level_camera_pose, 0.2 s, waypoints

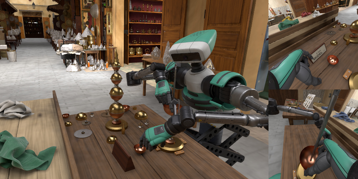R 195 358 925, 41 90 -12, -26 -1 -97, 60, tips 15 -4 125, 15 97 126, 6 45 62, -10 42 56, -22 42 51. L 83 466 748, -3 91 41, 100 0 8, 50, tips 15 -2 125, 15 -91 126, 7 -44 74, -10 -40 66, -21 -39 59. Base. Camera 578, 1 29 96, 100 -2 0
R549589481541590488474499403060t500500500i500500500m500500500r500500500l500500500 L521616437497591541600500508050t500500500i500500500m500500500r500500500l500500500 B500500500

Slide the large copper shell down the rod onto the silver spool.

R549602481541590488474499403044t501522502i501480502r500500501
